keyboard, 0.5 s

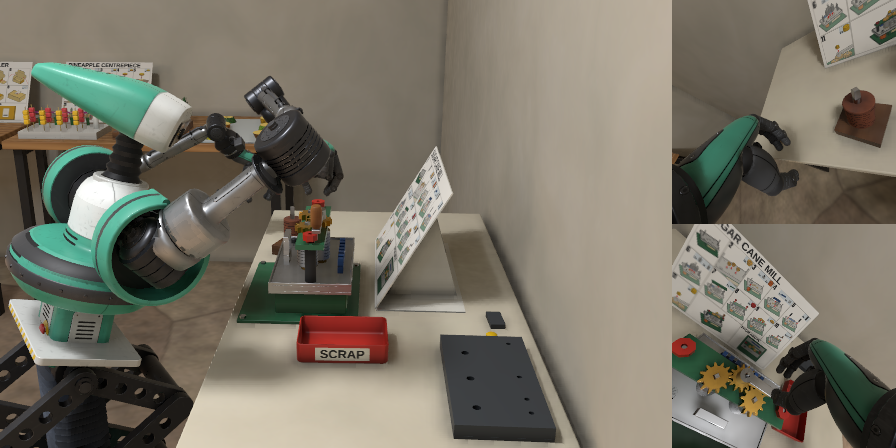R -37 435 1490, 1 100 -5, 100 -1 -2, 23, tips 15 28 124, 23 66 125, 6 66 125, -10 40 66, -21 40 59. L -205 577 1899, 0 100 0, -86 0 -51, 38, tips 16 -20 124, 24 -73 126, 6 -73 125, -10 -40 66, -22 -40 59. Base. Camera 692, 0 33 95, 100 0 0

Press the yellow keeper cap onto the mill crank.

R> d90 f2 s46 i1 q16 z19 thumb 0 -9 0 index 0 11 0 middle 0 11 0 little 0 -1 1
